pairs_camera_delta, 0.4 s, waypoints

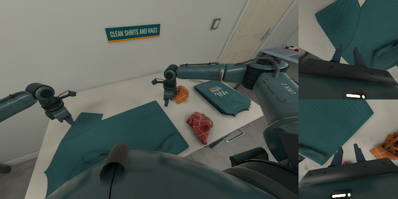R 106 17 625, 0 70 71, 14 -71 69, 34. L -416 117 531, 1 70 71, 75 47 -47, 34. Base. Head -14 46. Camera 1377, 0 -70 -72

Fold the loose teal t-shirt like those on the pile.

R: position x=-52 y=-26 z=+61 rotation rx=+0.5 ry=-18.5 rz=-18.4 | L: position x=-32 y=-37 z=+71 rotation rx=+0.5 ry=+12.0 rz=+12.5 | base forward=+0 left=+0 turn_left=+0.0
